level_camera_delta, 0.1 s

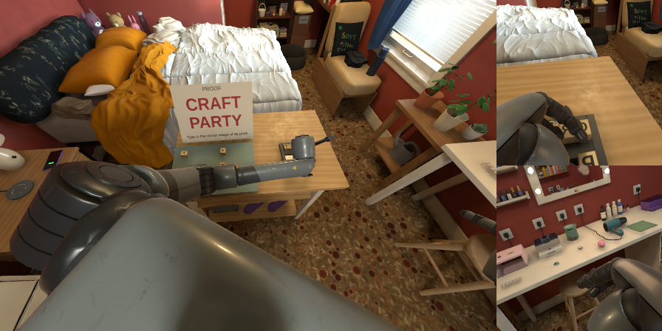R 533 369 70, 39 65 65, 83 6 -55, 96, tips 17 -13 122, 29 106 123, 6 107 125, -18 107 121. L 271 597 456, 53 85 2, 24 -13 -96, 21, tips 17 -22 123, 26 -74 125, 6 -45 64, -13 -42 57. Base. Head 27 58. Camera 1449, 0 84 54, 100 0 0

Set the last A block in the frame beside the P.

R499499500 L474484503500525499499t500500500i500502500m500502506r500500506 B500500500
